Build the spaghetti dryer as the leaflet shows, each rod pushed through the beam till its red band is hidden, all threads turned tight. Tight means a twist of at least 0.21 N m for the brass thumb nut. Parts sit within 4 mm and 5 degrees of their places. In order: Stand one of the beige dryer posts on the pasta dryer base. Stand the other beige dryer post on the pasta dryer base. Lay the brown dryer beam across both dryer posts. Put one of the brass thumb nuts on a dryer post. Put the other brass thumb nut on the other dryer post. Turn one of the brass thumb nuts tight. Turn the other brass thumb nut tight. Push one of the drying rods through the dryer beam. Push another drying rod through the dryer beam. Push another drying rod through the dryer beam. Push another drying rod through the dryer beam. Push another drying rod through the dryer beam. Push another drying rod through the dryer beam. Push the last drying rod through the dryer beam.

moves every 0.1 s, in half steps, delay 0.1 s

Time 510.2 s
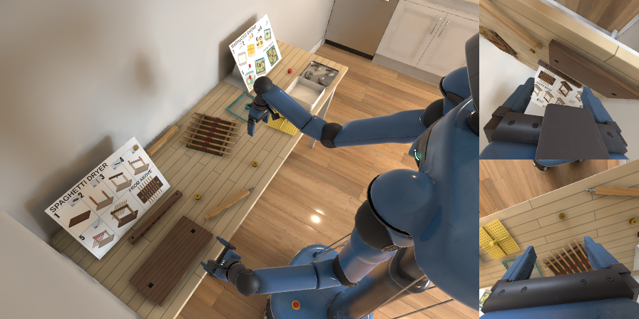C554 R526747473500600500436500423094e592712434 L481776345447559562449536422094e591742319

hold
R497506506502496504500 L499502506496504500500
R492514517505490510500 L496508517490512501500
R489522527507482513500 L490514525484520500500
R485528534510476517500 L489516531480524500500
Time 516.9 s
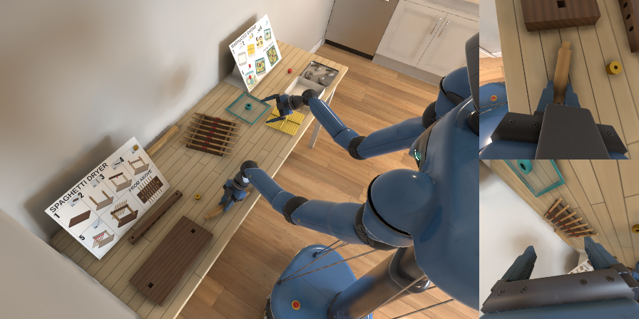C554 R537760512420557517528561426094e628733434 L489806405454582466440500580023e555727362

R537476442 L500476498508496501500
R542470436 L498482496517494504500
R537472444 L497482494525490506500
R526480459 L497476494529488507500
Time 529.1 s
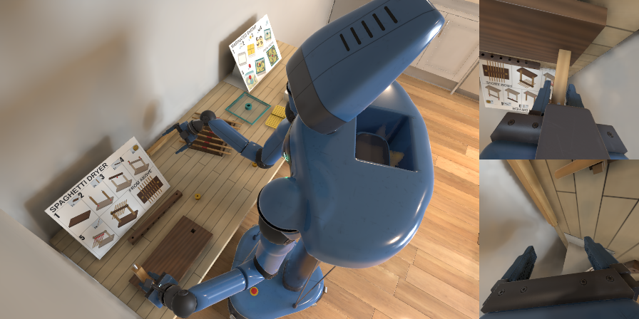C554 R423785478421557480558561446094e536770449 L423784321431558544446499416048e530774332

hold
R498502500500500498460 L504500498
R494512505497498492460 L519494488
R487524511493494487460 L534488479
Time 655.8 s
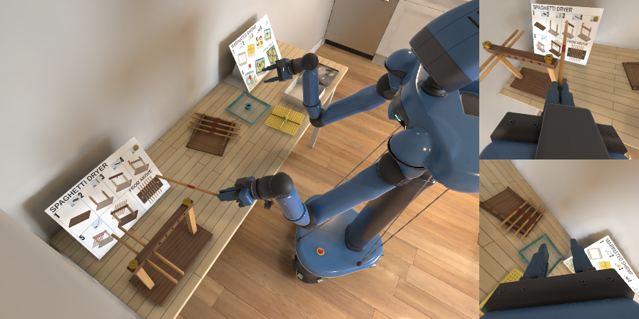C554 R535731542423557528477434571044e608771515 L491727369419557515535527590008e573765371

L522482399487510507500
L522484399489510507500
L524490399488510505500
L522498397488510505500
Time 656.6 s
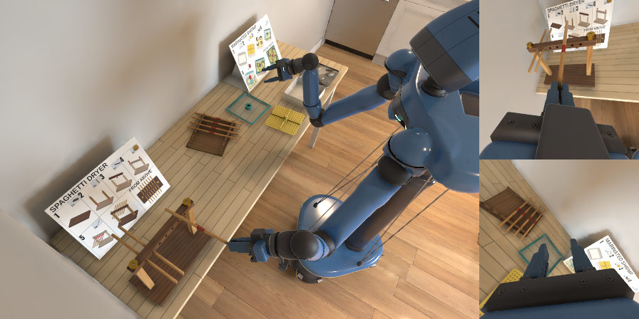C554 R535731542423557529477434571044e608771515 L500727324417553520546544577008e583761344

L509544407493506507500
L504552413494504505500
L493556430496502502500
L481554450496500502500
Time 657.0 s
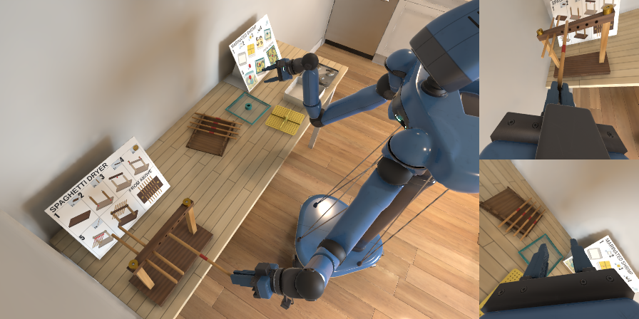C554 R535731542423557529477434571044e608771515 L500737306416551521548549573008e589760338

L470536483
L469514509
L479502516
hold
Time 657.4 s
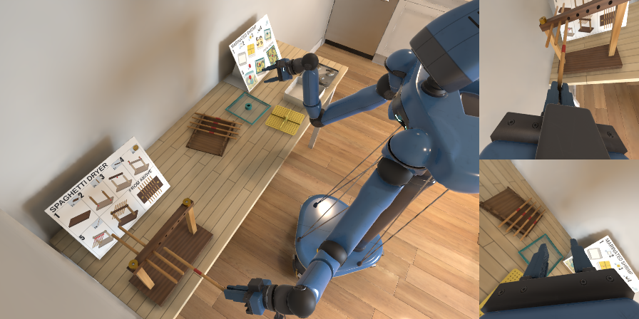C554 R535731542423557529477434571044e608771515 L495743303416550520547550573008e588760339

L500498502500502500500
hold
hold
L494500505
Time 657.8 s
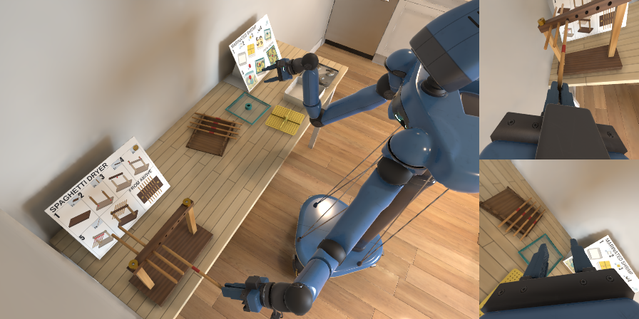C554 R535731542423557529477434571044e608771515 L494743304416550521548550572008e588760339

L487500509
L485498511
L487498511
L487500509
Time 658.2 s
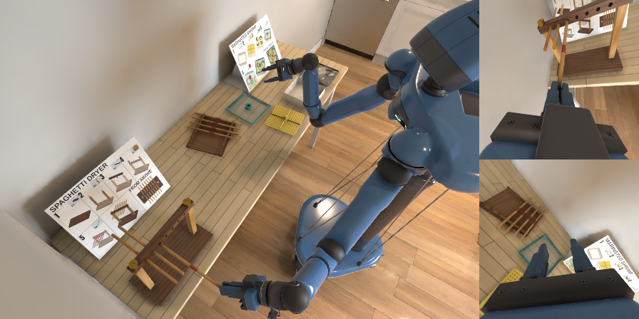C554 R535731542423557529477434571044e608771515 L492743306416550521548550572008e586760340

L487500507
L492500505
hold
hold
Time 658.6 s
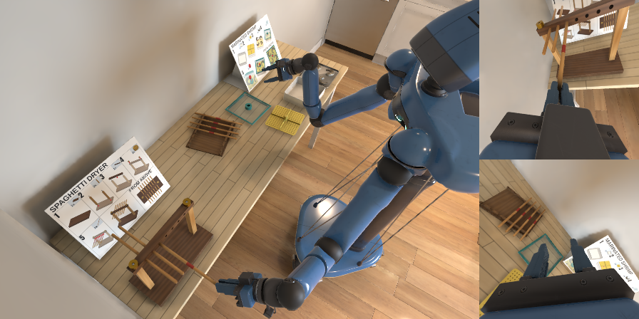C554 R535731542423557529477434571044e607771515 L489743307416550521548550572008e585760341

L483498512
L464498524
L455500530
L451502533
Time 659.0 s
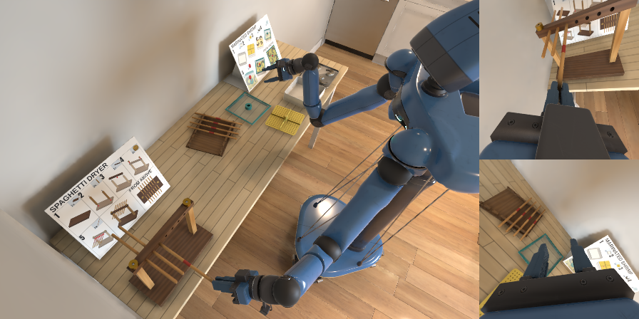C554 R535731542423557529477434571044e608771515 L483743311416550521548550572008e582758343

L451500533
L451498533
L451498533
L451500533
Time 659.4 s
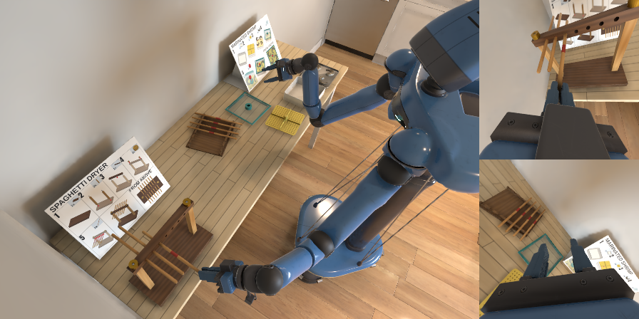C554 R535731542423557529477434571044e607771515 L473743318416550521548550572008e576755347

L453500531
L455500530
L460500526
L472498519
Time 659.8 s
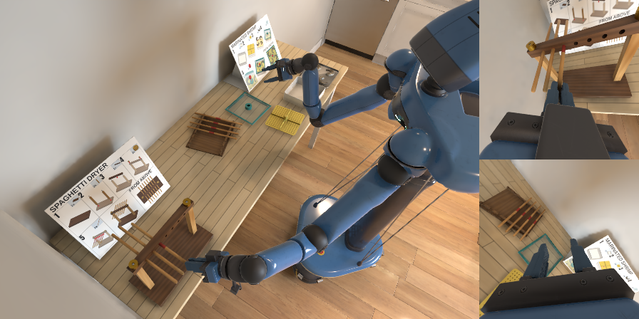C554 R535731542423557529477434571044e608771515 L462744325416551521548550572008e570752350

L487498509
L496498502
hold
hold
